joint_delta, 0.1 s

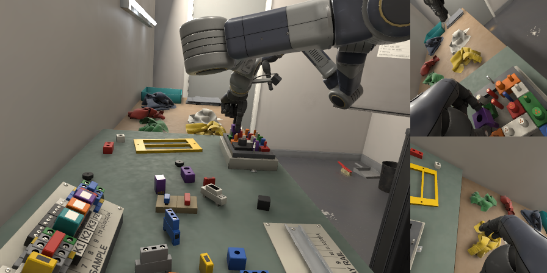R joints 92 52 -60 122 60 -95 7, 382 -371 1074, 0 0 -100, 100 0 0, 96, tips 15 -12 123, 21 106 124, 4 106 125, -13 107 122, -28 104 102. L joints 3 74 -97 90 56 -50 31, 394 -164 954, 0 0 -100, -42 91 0, 11, tips 17 -28 124, 17 -65 126, 6 -45 63, -10 -43 56, -22 -42 51. Torso joints 649. Base. Camera 183 762 1179, 31 -91 -28, -94 -34 8

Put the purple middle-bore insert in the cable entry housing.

L500489494493490508499489t502489497i500511497m500500501r500500500l500500500 B500500500
